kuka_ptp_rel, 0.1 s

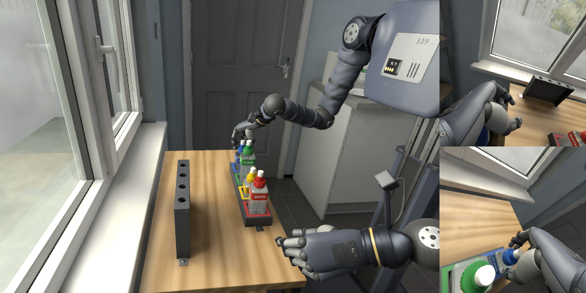R joints 2 14 -15 114 -22 -100 66, 449 -277 122, 0 -1 -100, 55 -83 0, 43, tips 14 18 125, 24 76 126, 6 76 125, -10 40 60, -22 41 54. L joints 39 66 -74 100 7 -1 125, 532 224 178, 16 -80 -57, -98 -19 0, 16, tips 15 -25 124, 15 -69 125, 6 -43 74, -10 -40 66, -22 -39 60. Torso joints 778. Camera 776 546 556, -25 -86 -44, -97 26 3

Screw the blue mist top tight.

R: PTP_REL {A1 -1.81, A2 4.90, A3 0.31, A4 1.62, A5 7.29, A6 6.47, A7 -6.29}
R: GRIP(44.3)
L: PTP_REL {A1 0.12, A2 0.02, A3 -0.10, A4 0.00, A5 0.03, A6 0.01, A7 0.02}
L: GRIP(15.2)
